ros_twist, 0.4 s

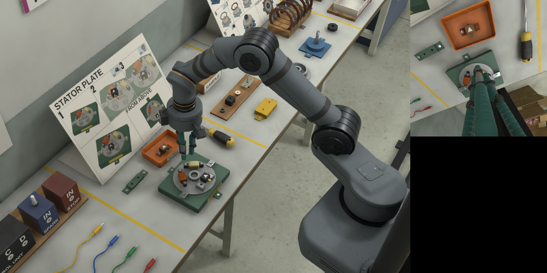R 599 97 93, 0 1 -100, 44 -90 0, 21. Base. Camera -126 826 1274, 45 -51 -73, -74 -67 1

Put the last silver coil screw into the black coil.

twist: {linear: {x: 0.120, y: 0.023, z: -0.002}, angular: {x: -0.03, y: -0.01, z: 1.85}}
gripper: {position: 0.021}
cmd_vel: {linear: {x: 0.000, y: 0.000}, angular: {z: 0.000}}
